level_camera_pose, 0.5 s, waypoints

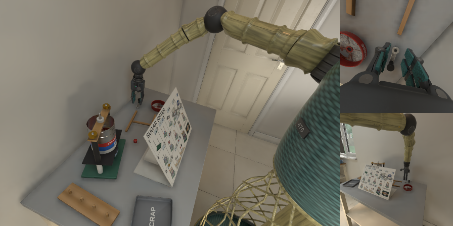R -130 651 942, 0 100 0, -100 0 8, 38. Base. Camera 720, 8 61 79, 99 -14 0
R467663485500600500400500508038 B500500500

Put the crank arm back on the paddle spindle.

R468674487499600500400499509038
